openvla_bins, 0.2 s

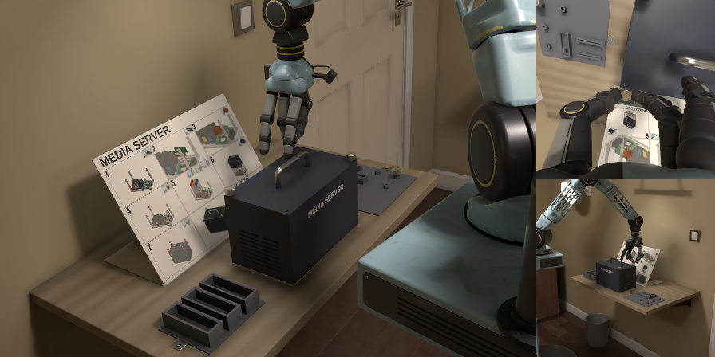R 62 -108 1456, 7 89 46, -46 44 -77, 14, tips 0 -19 174, 30 98 175, 0 18 177, -30 94 176. Base. Camera 796, -8 -88 -46

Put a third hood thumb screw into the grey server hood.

131 134 131 128 128 128 0 128 128 130 128 127 128 128 128 128 128 128 128 128 128 128
